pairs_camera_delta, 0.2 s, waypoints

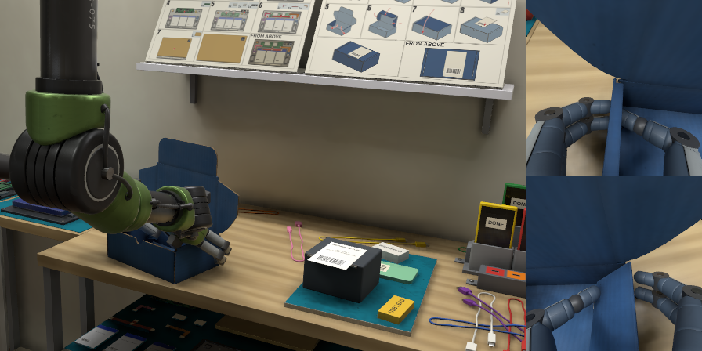R -119 161 1217, 32 52 79, 84 24 -49, 41, tips 0 -25 128, 12 33 137, -12 34 137. L -267 142 1328, 37 54 75, 81 20 -55, 4, tips 0 11 127, 12 -10 129, -12 -10 130. Base. Camera 1308, 5 -97 -24

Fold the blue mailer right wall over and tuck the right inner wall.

R: position x=+1 y=+0 z=+1 grip=-2 thumb thumb_x=+0 thumb_y=+0 thumb_z=+0 index index_x=+0 index_y=+0 index_z=-1 middle middle_x=+0 middle_y=-1 middle_z=-1 | L: position x=+0 y=+7 z=+1 rotation rx=+1.8 ry=+1.3 rz=-1.8 grip=-4 thumb thumb_x=+0 thumb_y=-9 thumb_z=-6 index index_x=+0 index_y=+8 index_z=-3 middle middle_x=+0 middle_y=+9 middle_z=-4 | base forward=+0 left=+0 turn_left=+0.0
